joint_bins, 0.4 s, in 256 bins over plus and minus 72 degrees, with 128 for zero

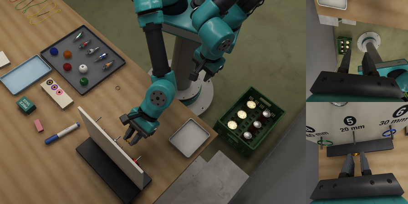R joints -22 58 83 -86 44 106, 824 6 97, 64 -26 -72, -36 -93 2, 19. L joints -21 23 117 -25 50 14, 521 154 167, 0 0 -100, -42 -91 0, 32. Camera 1118 166 972, -45 -15 -88, -38 92 4

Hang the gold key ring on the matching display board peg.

128 129 126 128 130 131 0 128 128 128 128 128 128 86
